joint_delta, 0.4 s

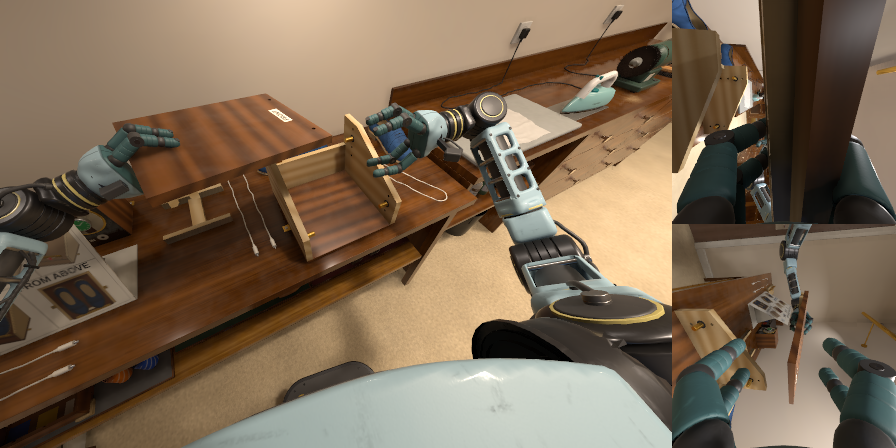R joints 28 46 -3 94 128 -89 -60, 469 -207 330, 1 99 -14, 1 14 99, 80, tips 18 -48 131, 19 48 131, -19 48 131, -19 -48 131. L joints 33 57 -27 102 -33 42 -74, 545 153 354, 39 -92 10, -2 10 99, 9, tips 18 14 129, 19 -11 128, -19 -11 129, -19 14 129. Torso joints 752. Base. Camera 127 -21 591, 58 -17 -80, -29 -96 0

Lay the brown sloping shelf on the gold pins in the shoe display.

R498500501502500500500501t500500500i500500500m500500501r500500500 L501422476456526671441491t500470481i500537473m500541467r499457462 B500500500
